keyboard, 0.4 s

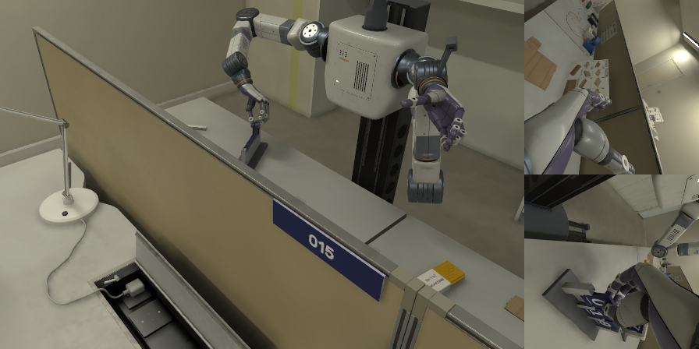R -18 768 1433, -17 85 -51, 97 5 -24, 1, tips 17 41 123, 22 58 123, 4 57 122, -12 65 122, -28 67 109. L 345 429 829, -71 -2 -71, -68 -26 68, 96, tips 15 12 123, 21 -106 124, 4 -106 125, -13 -107 122, -28 -104 102. Base. Camera 1626, 1 57 82, 100 -1 0

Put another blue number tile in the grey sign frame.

R> f10 x1
